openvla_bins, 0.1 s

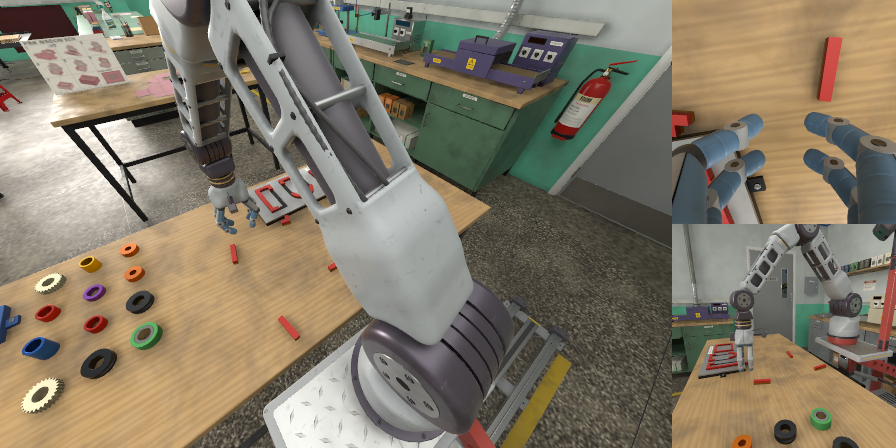R -279 -4 700, 0 68 73, -88 35 -32, 35, tips 18 -25 147, 18 26 147, -18 26 147, -18 -26 147. Base. Head -36 47. Camera 574, 0 -68 -74

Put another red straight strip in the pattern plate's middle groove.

124 142 121 129 132 131 71 128 128 128 128 128 128 128 128 128 128 128 128 128 128 128 128 128
